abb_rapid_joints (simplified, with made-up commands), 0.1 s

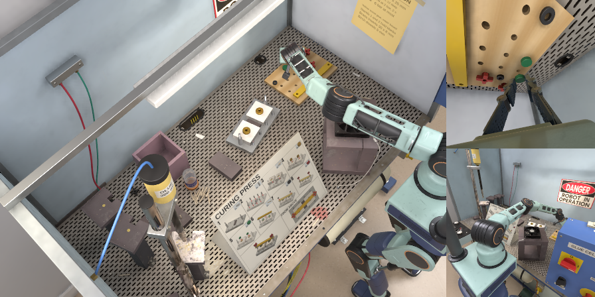R joints -16 88 -60 49 45 36 35, 803 -195 60, 40 -47 -79, 76 65 -1, 24. Torso joints 378. Base. Camera -115 907 1746, 42 -30 -86, -70 -71 -9
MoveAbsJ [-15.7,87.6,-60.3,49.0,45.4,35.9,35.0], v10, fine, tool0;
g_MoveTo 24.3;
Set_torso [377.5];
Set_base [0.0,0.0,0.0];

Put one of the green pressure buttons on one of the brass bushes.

MoveAbsJ [-16.1,86.2,-60.3,49.8,44.9,36.6,34.5], v100, fine, tool0;
g_MoveTo 0.0;
